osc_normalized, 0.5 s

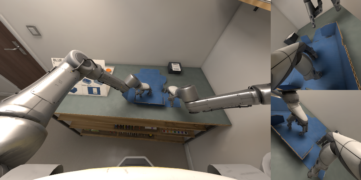R 548 -240 96, 1 0 -100, 99 15 1, 72, tips 9 -9 133, 16 111 135, 7 47 80, -11 43 71. L 634 -82 18, 1 0 -100, -38 93 0, 52, tips 13 -17 134, 26 -85 135, 7 -85 135, -11 -43 71. Base. Head 0 50. Camera 128 -1 702, 64 0 -77, 0 -100 0

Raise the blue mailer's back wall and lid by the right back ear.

[0.093, -0.006, 0.005, -0.032, -0.023, 0.187, -0.08, 0.017, 0.083, 0.006, -0.001, -0.077, 0.007, 0.000, 0.000, 0.000, 0.000, 0.000, 0.000, -0.001, -0.002, 0.000, 0.000, 0.000, 0.000, -0.08, 0.000, 0.000, 0.000, 0.000, 0.000, 0.000, 0.000, 0.000, 0.000, 0.000, 0.000, 0.000, 0.000, 0.000, 0.000, 0.000, 0.000]
